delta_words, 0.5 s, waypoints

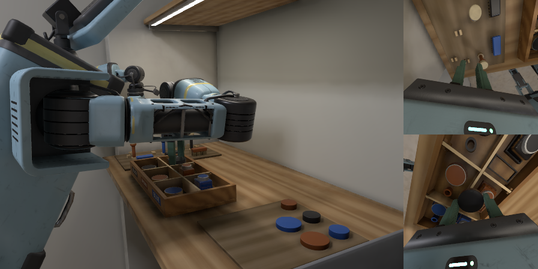R -89 265 963, -1 100 -1, 34 1 94, 56. L -276 203 1299, -1 100 0, -3 0 -100, 24. Base. Camera 358, -1 19 98, 100 4 0

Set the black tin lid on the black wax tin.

R left 98 down 4 away 95 tipaway 0 close 11 L right 0 B500500500
